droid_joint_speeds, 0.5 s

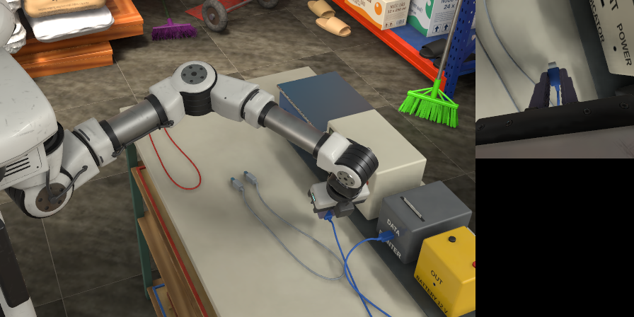R joints -3 104 102 81 90 101 36, 755 -262 53, 16 39 -91, 93 -36 1, 17. Torso joints 566. Base. Camera -3 -925 999, 48 62 -63, 79 -61 0

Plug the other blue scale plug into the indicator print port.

[-0.39, 0.11, -0.19, 0.48, 0.20, -0.22, 0.88, 1.00, 0.001, 0.000, 0.000, 0.000]
